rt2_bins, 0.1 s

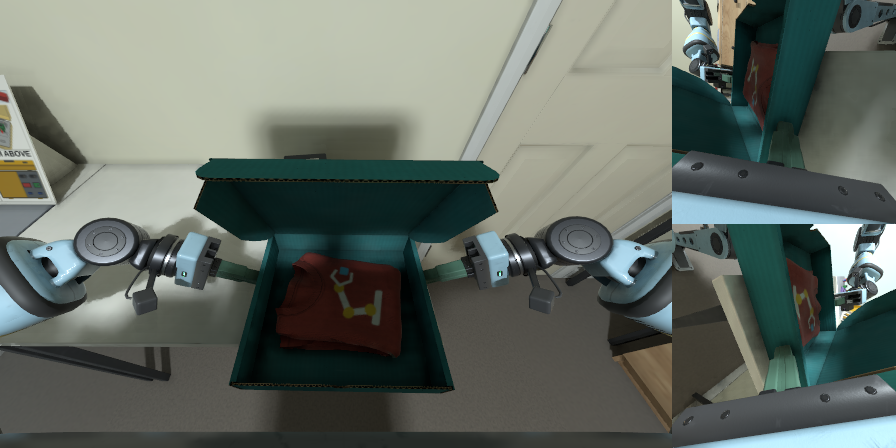R 434 -174 43, -1 86 -50, 0 50 86, 0. L 434 155 42, 0 -86 -51, 1 51 -86, 0. Base. Head 0 49. Camera 231 0 423, 66 0 -75, 0 -100 0

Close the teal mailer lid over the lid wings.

0 133 128 128 128 128 128 254 133 128 128 128 128 128 254 128 128 128 128 128
